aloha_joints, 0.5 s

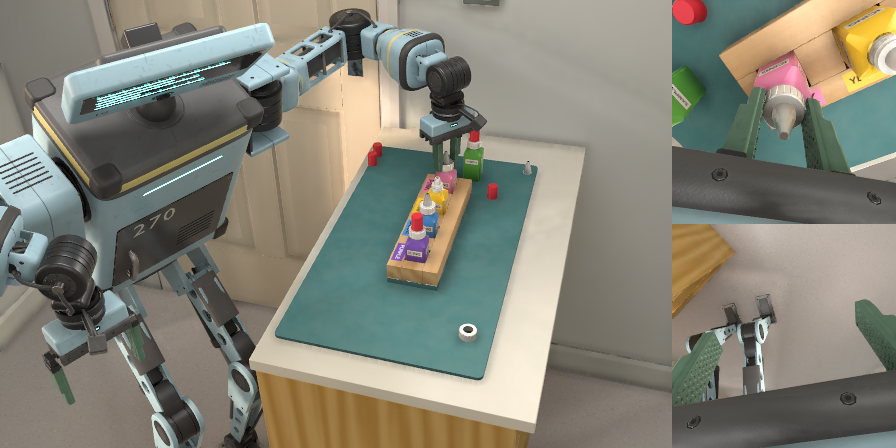R joints 8 126 25 128 117 -70 48, 385 -314 195, 0 0 -100, 0 -100 0, 110. L joints 110 107 -80 116 93 -90 -4, 312 559 121, 0 0 -100, -24 -97 0, 31. Torso joints 381. Base. Camera 1264 -570 1074, -61 51 -60, 68 73 -6
[1.917, 1.861, -1.399, 2.018, 1.622, -1.570, -0.077, 0.28, 0.145, 2.205, 0.432, 2.240, 2.047, -1.214, 0.836, 1.00, 0.381, 0.000, 0.000, 0.000]

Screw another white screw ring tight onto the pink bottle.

[1.910, 1.861, -1.392, 2.020, 1.622, -1.569, -0.003, 0.39, 0.145, 2.204, 0.432, 2.240, 2.046, -1.214, 0.836, 1.00, 0.381, 0.000, 0.000, 0.000]
